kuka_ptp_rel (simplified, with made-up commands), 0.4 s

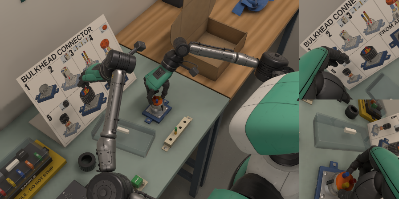R joints 67 48 -53 95 92 -73 -35, 528 -141 75, 0 1 -100, 31 95 1, 21, tips 14 21 125, 14 70 126, 7 45 63, -10 43 56, -22 41 51. L joints 93 21 -59 85 50 -97 51, 601 48 245, 0 0 -100, -100 0 0, 96, tips 15 12 123, 21 -106 124, 4 -106 125, -13 -107 122, -28 -104 102. Torso joints 238. Camera 25 539 1079, 40 -51 -77, -78 -62 0

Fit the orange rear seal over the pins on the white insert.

R: PTP_REL {A1 -0.56, A2 -0.10, A3 -0.13, A4 -0.33, A5 -0.22, A6 0.49, A7 -0.50}
R: GRIP(5.5)
L: PTP_REL {A1 0.02, A2 -0.10, A3 -0.03, A4 -0.23, A5 -0.02, A6 0.08, A7 -0.09}
